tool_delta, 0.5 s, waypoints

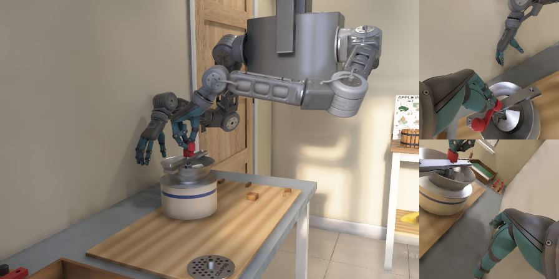R -206 319 1287, 0 100 0, -45 0 -89, 96, tips 15 -12 123, 21 106 124, 4 106 125, -13 107 122. L -73 227 1076, 1 100 0, 94 -1 -35, 0, tips 16 -42 124, 24 -49 125, 5 -47 124, -10 -42 57. Base. Camera 449, 0 19 98, 100 2 0

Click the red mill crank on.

R501497500500500500500 L502501489501499500500t501484494i498507497m500504497r500500500 B500500500
